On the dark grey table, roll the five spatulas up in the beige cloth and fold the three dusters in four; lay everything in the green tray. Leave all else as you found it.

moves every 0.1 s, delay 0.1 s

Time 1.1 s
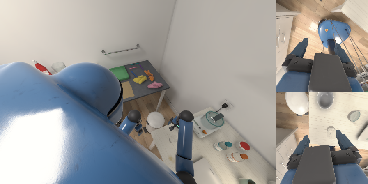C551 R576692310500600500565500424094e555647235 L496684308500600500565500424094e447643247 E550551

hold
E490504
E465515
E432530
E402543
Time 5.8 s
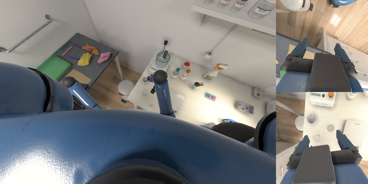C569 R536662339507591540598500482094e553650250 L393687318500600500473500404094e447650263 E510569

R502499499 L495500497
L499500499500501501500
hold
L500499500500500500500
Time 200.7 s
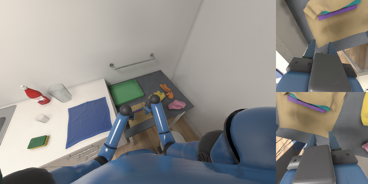C552 R524693344489599508568502574044e549654265 L483693328502599514600499494044e451654248 E490552

R507503494496515497500 L500503489495485500500
R507503493497516497500 L500503489495484500500
R507503493497516497500 L500503489495484500500
R506502493496515497500 L500502489495485500500
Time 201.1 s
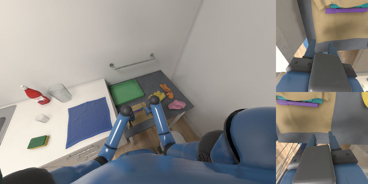C552 R527695341495600504584502555044e550654263 L483695323500600507598498518044e451654248 E490552

R505502494497512497500 L500501492496488500500
R504501496498508498500 L500501494497492500500
R502501498499504499500 L500501497499496500500
hold
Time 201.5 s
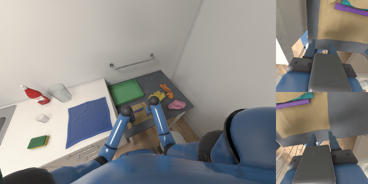C552 R529696339500600501592500539044e550654263 L483696319500600500593500536044e451654248 E490552

hold
hold
R500505500500499500504 L502505499500499500504
R501511500 L504511499
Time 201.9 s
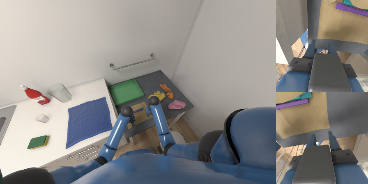C552 R529696339500600500593500538044e550654263 L483696319500600500593500537044e451654248 E490552

R501517500500498500500 L505518498500498500500
R502522500499497500500 L507522497499497499500
R502525500 L507525497499497499500
R501523501500498500500 L506524497500498500500
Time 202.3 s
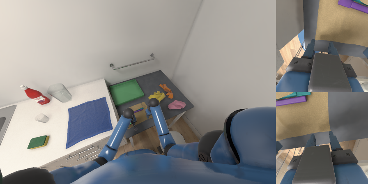C552 R530705339500600499591500541048e550654262 L486705318500600499591500541048e451654247 E490552

R501519500 L504519498
R500514500 L501513499
R500507500 L500507500
hold
